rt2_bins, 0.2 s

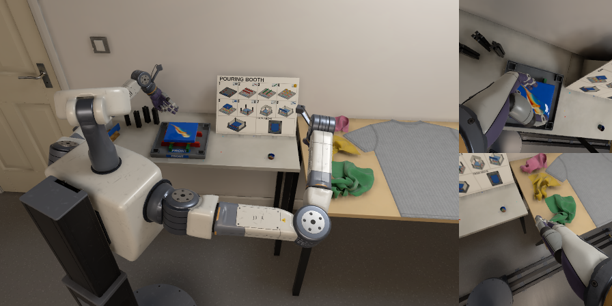R 541 -391 1054, -24 48 -84, 85 -31 -42, 29, tips 55 104 74, 26 141 100, 4 153 102, -18 145 98, -40 123 85. L 697 279 981, 12 -81 -58, -46 -56 69, 71, tips 15 -6 125, 23 -91 125, 6 -93 125, -10 -40 67, -22 -39 59. Base. Camera -362 -614 1846, 67 37 -65, 48 -88 -1

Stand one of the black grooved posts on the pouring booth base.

0 128 128 128 128 128 128 180 128 128 128 128 128 128 128 128 128 128 128 128 128 128 128 124 163 123 160 123 107 119 128 125 128 128 134 128 128 134 128 128 128 128 128 128 128 128 128 128
